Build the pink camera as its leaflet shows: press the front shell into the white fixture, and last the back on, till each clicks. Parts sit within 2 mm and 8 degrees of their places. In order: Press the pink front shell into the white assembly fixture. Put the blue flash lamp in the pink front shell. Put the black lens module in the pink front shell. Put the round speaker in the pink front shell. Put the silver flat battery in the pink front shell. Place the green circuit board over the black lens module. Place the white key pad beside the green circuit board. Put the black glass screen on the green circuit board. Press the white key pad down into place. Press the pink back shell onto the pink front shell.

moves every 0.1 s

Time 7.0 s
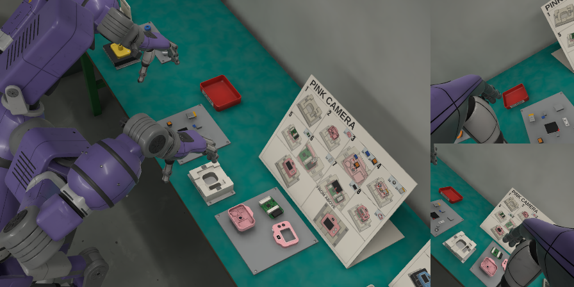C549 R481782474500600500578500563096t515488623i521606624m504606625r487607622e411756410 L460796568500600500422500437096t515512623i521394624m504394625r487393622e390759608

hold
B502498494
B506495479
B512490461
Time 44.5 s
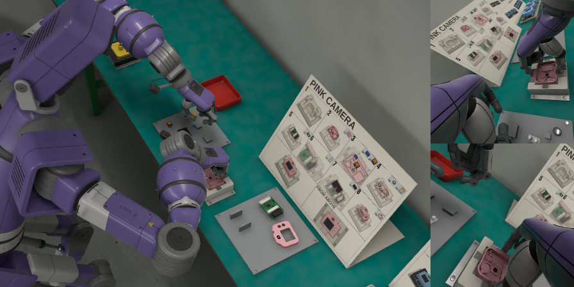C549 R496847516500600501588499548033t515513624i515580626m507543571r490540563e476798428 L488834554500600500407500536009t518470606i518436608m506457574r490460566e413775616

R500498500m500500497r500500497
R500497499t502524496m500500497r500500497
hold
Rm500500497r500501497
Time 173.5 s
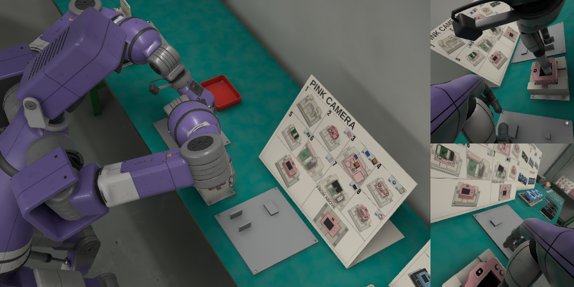C549 R500840511501600501577500436056t515498624i515595625m506543574r490540566e493762461 L488835554500600500407500536009t518470606i518435608m506457574r490460566e408785611

R507499492500480500500e499492479
R508499492500480500500
R507500493500481500500
R507499493500482500500
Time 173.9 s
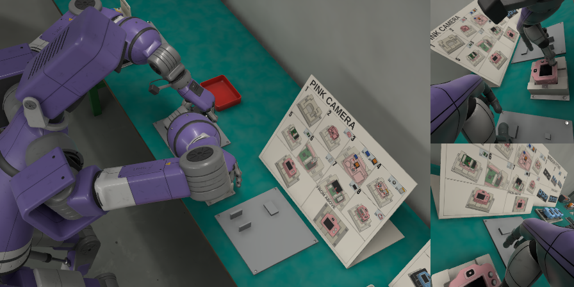C549 R503840508501600501593500464056t515498624i515595625m506543574r490540566e492760451 L488835554500600500407500536009t518470606i518435608m506457574r490460566e408785611

R507499493500481500500e499505471
R508499492500481500500e498509469
R508500492500481500500e497508468
R508499492500481500500e495505469
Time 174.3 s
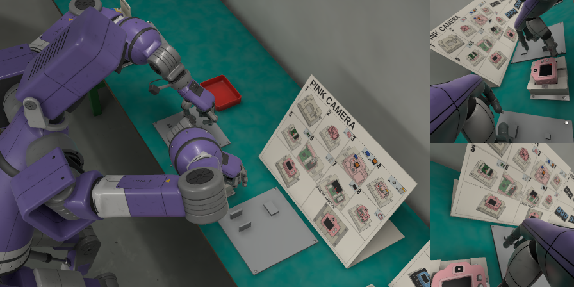C549 R506839505500600501600500492056t515498624i515595625m506543574r490540566e491762439 L488834554500600500407500536009t518470606i518435608m506457574r490460566e408785611

R507499493500481500500e494507470
R507500493500480500500e493513467
R507500492500481500500
R508499492500481500500
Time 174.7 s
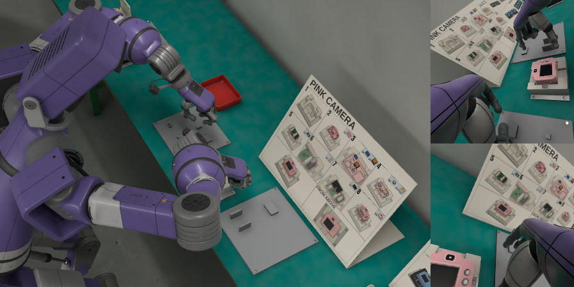C549 R509839501500600500598500520056t515498624i515595625m506543574r490540566e488766426 L488834554500600500407500536009t518470606i518435608m506457574r490460566e408785611

R507499493500481500500e489509471
R508499493500481500500e489514473
R508499492500481500500e488510473
R508499492501481500500 L501499500500501500500
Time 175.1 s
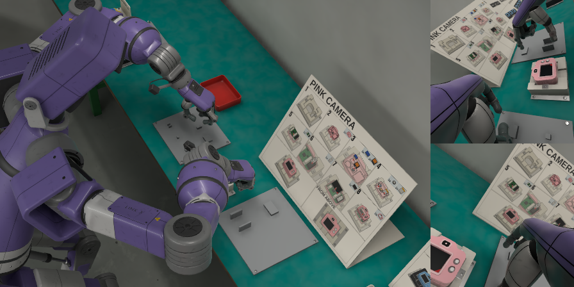C549 R512839499500600500590500544056t515498624i515595625m506543574r490540566e484770415 L488834554500600500407500536009t518470606i518435608m506457574r490460566e408785611

R507500492500481500500 L500501500
R508499493500481500500
R507499493500480500500e491508486
R507500492500480500500
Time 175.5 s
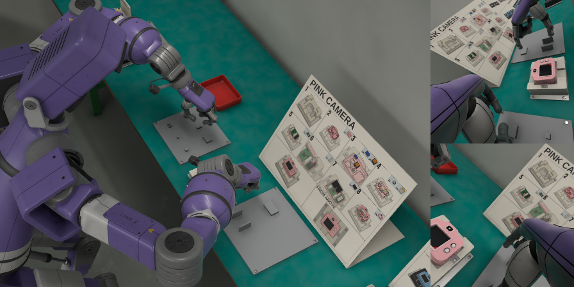C549 R515839496500600500574500567056t515498624i515596625m506543574r490540566e480772408 L488834554500600500407500536009t518470606i518435608m506457574r490460566e408785611

R508500492500481500500
R508499493500481500500
R507499492500481500500
R507500492500481500500
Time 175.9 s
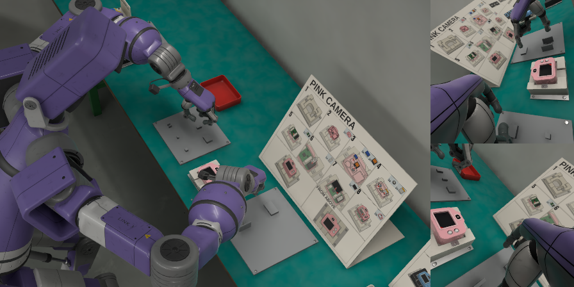C549 R519838492500600500549500587056t515498624i515595625m506543574r490540566e477774405 L488835554500600500407500536009t518470606i518435608m506457574r490460566e408785611

R507500492500480500500
R508500493500480500500
R508499493500481500500
R507499493500480500500
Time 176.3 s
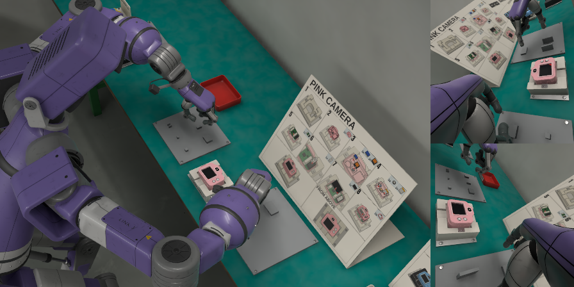C549 R522838489499600500526500596056t515498624i515595625m506543574r490540566e478775405 L488835554500600500407500536009t518470606i518435608m506457574r490460566e408785611

R506499493500482499500
R504500496500488499500
hold
hold
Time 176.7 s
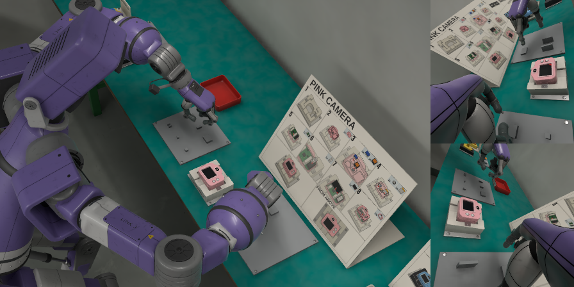C549 R523838488500600501509499600056t515498624i515596625m506543574r490540566e479776406 L488835554500600500407500536009t518470606i518435608m506457574r490460566e408785611

hold
hold
hold
hold
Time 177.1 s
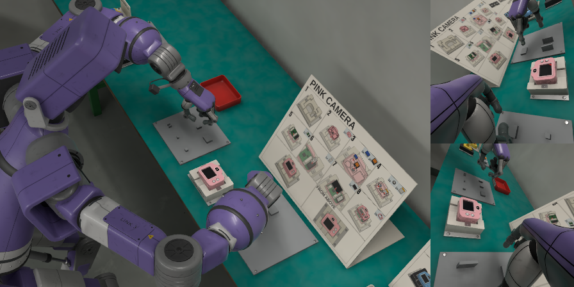C549 R523838488500600500509500600056t515498624i515595625m506543574r490540566e479776406 L488835554500600500407500536009t518470606i518435608m506457574r490460566e408785611

hold
hold
hold
hold
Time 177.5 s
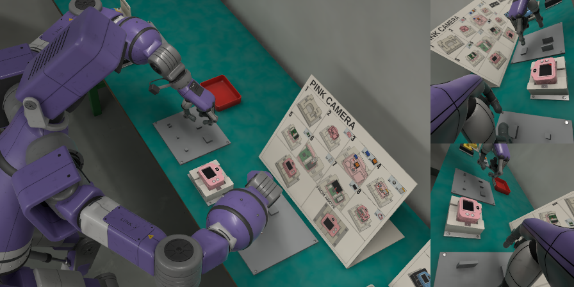C549 R523838488500600500509500600056t515498624i515596625m506543574r490540566e479776406 L488835554500600500407500536009t518470606i518435608m506457574r490460566e408785611

done
